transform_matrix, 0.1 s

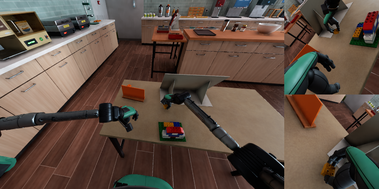R 603 -111 773, 1 1 -100, 94 33 1, 25, tips 15 27 124, 25 67 125, 7 67 125, -10 40 61, -21 40 54. L 400 113 846, 1 1 -100, -86 51 0, 39, tips 15 -20 124, 24 -74 125, 6 -74 125, -10 -40 66, -21 -39 60. Base. Head 7 40. Camera 118 11 1351, 71 9 -70, 12 -99 -1
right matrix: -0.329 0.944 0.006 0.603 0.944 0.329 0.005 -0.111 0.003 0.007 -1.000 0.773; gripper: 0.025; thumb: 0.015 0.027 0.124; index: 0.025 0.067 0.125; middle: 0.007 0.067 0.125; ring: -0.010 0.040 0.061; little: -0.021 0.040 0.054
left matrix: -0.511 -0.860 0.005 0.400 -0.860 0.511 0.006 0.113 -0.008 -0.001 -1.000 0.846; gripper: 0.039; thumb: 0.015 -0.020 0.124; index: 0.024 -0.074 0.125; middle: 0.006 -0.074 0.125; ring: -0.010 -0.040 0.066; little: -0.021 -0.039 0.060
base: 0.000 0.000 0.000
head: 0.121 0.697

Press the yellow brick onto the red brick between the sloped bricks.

right matrix: -0.287 0.958 -0.003 0.569 0.958 0.287 0.004 -0.116 0.005 -0.002 -1.000 0.811; gripper: 0.011; thumb: 0.020 0.062 0.108; index: 0.022 0.047 0.118; middle: 0.006 0.047 0.116; ring: -0.010 0.040 0.058; little: -0.021 0.040 0.053
left matrix: -0.511 -0.860 0.006 0.400 -0.860 0.511 0.007 0.113 -0.009 -0.002 -1.000 0.847; index: 0.024 -0.075 0.125; middle: 0.006 -0.075 0.125
